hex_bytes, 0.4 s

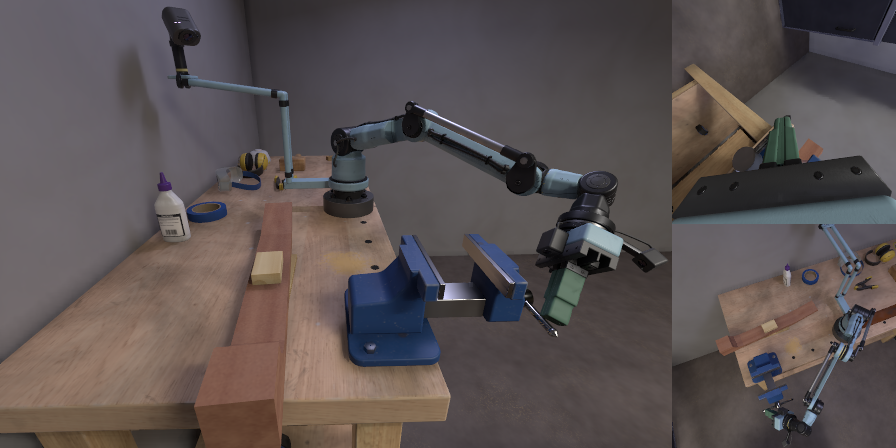R 302 289 338, -51 63 -58, 2 -67 -74, 0. Camera 1231, 0 41 91, 100 1 0

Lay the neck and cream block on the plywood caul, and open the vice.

7CD8C261F800800800930
